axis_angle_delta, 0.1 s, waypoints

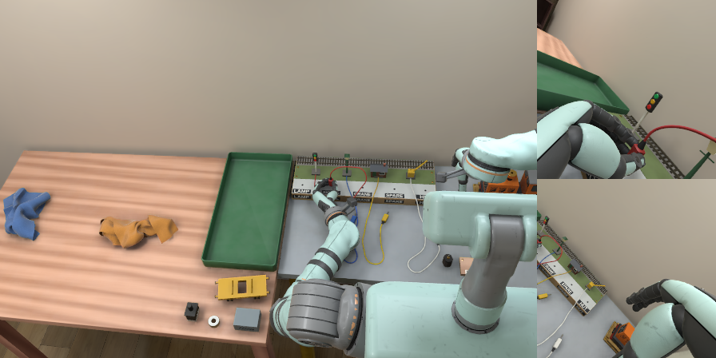R 403 -40 327, 0 0 -100, 100 0 0, 81, tips 13 -10 103, 18 89 104, 3 90 105. L 610 250 53, 95 -26 -19, -27 -96 -1, 6, tips 14 -30 104, 17 -49 105, 3 -48 105. Camera -347 192 1236, 62 16 -77, 11 -99 -11

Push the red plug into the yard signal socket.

right position: 0.0 0.0 0.0; rotation: 0.93 -0.36 0.10 0.2
left position: -0.1 -0.3 -1.5; rotation: -0.64 0.74 -0.22 0.2; gripper: 0.0; thumb: 0.3 -2.4 -1.1; index: 0.0 1.7 -0.8; middle: 0.1 1.1 -0.5
